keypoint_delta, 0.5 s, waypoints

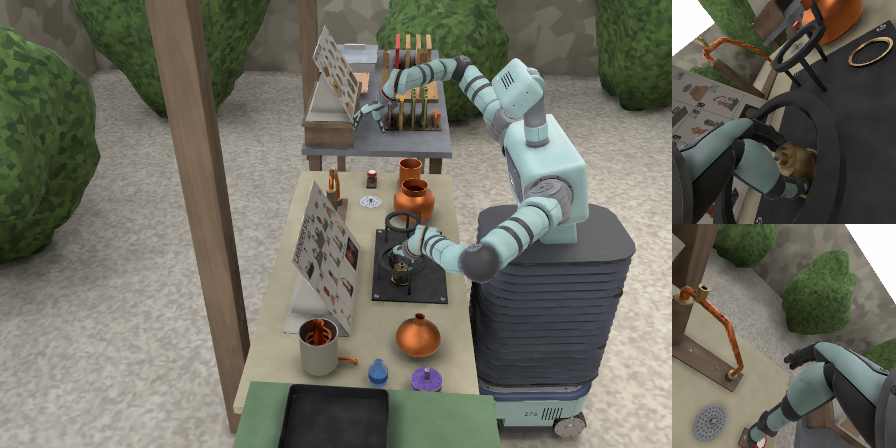R 95 910 1889, 0 100 0, -96 0 27, 81, tips 13 -10 103, 18 89 104, 3 90 105. L 177 1172 1437, -1 100 0, 63 1 -78, 43, tips 13 -12 104, 18 -67 105, 4 -67 105. Base. Camera 1922, -1 57 82, 100 2 0

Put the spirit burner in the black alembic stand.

R500500500t500500500i500500500m500500500 L502507502488500505506502482t502481497i500512498m500507498
